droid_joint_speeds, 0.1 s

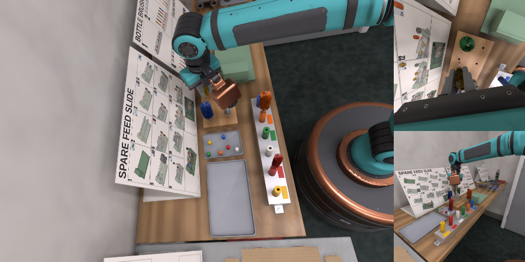R joints 27 8 95 0 78 -132, 659 -304 124, 0 0 -100, -97 -26 0, 17. Camera 709 144 731, 3 -46 -89, -94 29 -18

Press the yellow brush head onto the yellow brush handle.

[-0.15, -0.17, -0.08, -0.12, 0.24, 0.16, 1.00]
